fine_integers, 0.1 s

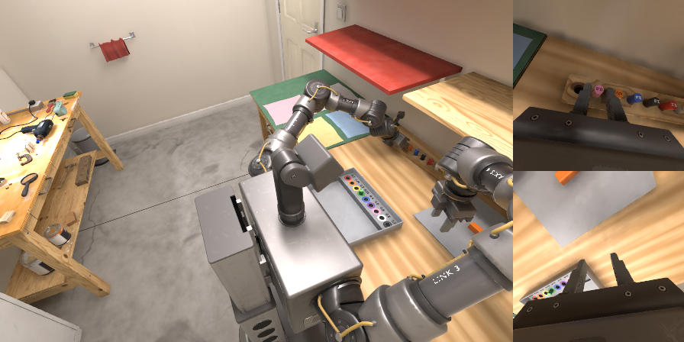R 475 -90 147, 0 0 -100, -34 -94 0, 44. L 733 325 43, 72 4 -70, 6 -100 1, 27. Base. Camera -78 -355 860, 13 71 -70, 93 -33 -16
47541,-9027,14686,-30938,5440,17,4358,73286,32544,4267,-28765,-900,-12168,2733,0,0,0

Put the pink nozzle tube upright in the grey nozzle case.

47517,-9025,14699,-30935,5441,21,4358,73932,32561,3738,-28742,-861,-12222,2733,11,0,-2
